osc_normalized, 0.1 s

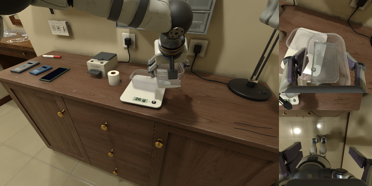R 325 -112 336, 0 0 -100, 0 -100 0, 120. L 588 81 138, 61 7 -79, 27 -96 12, 96. Camera 141 29 362, 76 27 -60, 34 -94 0

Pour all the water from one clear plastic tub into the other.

[0.000, 0.000, 0.000, 0.000, 0.000, 0.000, -1.00, 0.002, 0.005, 0.002, -0.007, -0.001, 0.001, -0.38]
